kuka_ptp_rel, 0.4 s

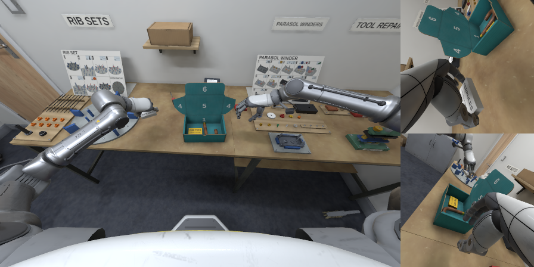R joints 56 72 -61 109 114 -41 -41, 606 -227 145, 5 20 -98, 26 94 21, 43, tips 14 21 134, 25 80 135, 6 81 135, -12 81 131. L joints 26 54 -29 119 46 -57 -23, 656 278 129, 50 19 -84, -42 91 -4, 51, tips 11 -6 134, 16 -96 136, 7 -49 68, -11 -47 60. Torso joints 694. Base. Head 0 52. Camera 127 -2 621, 62 0 -78, 0 -100 0

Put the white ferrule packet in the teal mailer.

R: PTP_REL {A1 0.02, A2 0.07, A3 -0.03, A4 0.15, A5 -0.08, A6 0.07, A7 0.12}
R: GRIP(43.3)
L: PTP_REL {A1 -0.07, A2 0.06, A3 0.06, A4 0.10, A5 0.00, A6 0.01, A7 0.02}
L: GRIP(35.2)
SET_base({forward -13.3, left -17.8, turn_left 2.14})
